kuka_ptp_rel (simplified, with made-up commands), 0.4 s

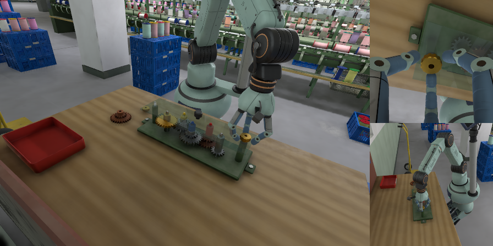R joints -47 24 92 -8 57 154, 349 374 114, 0 0 -100, -23 -97 0, 38, tips 0 -27 146, 23 13 146, -23 13 147. Torso joints 227. Base. Camera 841 449 446, -72 -42 -55, -54 84 8

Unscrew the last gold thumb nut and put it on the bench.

PTP_REL {A1 -0.01, A2 0.05, A3 -0.09, A4 0.05, A5 0.02, A6 1.34}
GRIP(32.4)
SET_thumb({thumb_x 0.0, thumb_y 5.0, thumb_z 0.1})
SET_index({index_x -3.1, index_y -2.1, index_z 1.1})
SET_middle({middle_x 4.9, middle_y -2.9, middle_z 0.0})
